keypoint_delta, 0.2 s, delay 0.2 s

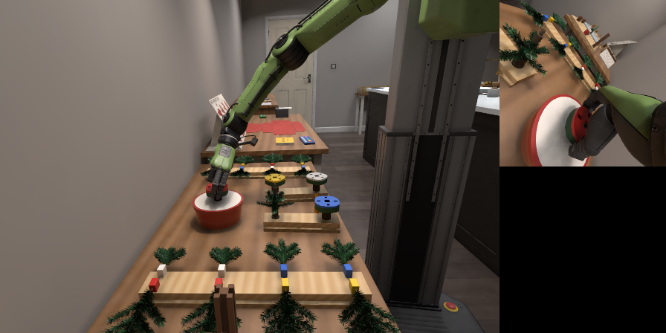R -116 344 798, -35 94 -2, -4 -3 -100, 67, tips 15 7 125, 24 89 125, 6 89 125, -10 40 66. Base. Camera 1170, -2 32 95, 100 5 0

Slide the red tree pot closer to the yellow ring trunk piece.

R500496501497499479502500519t504548487i498474497m500475495r500500495
